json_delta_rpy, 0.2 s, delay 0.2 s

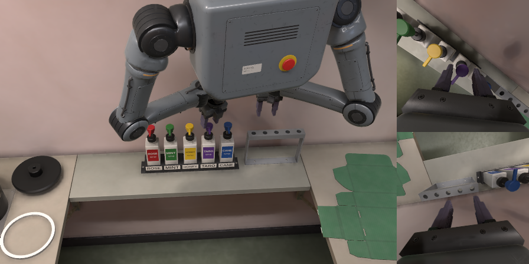R 225 -194 303, 0 0 -100, 21 98 0, 50. L 270 22 261, 23 6 -97, 25 -97 0, 46. Base. Camera -826 390 1336, 69 -20 -70, -27 -96 1

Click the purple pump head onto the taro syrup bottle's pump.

{"left": {"position": {"x": -25.9, "y": 5.7, "z": 26.9}, "grip": 0.64}}
